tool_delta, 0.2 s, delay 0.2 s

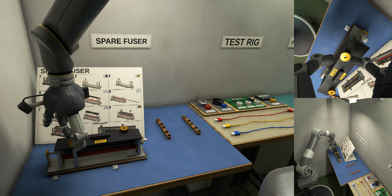R -210 322 422, 0 100 0, -69 0 72, 38, tips 0 -33 158, 30 125 157, 0 28 160, -30 119 162. Camera 440, 1 39 92, 100 -3 0

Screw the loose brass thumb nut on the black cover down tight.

R496508523499500487486t500507500i500500500m500493500r500505495
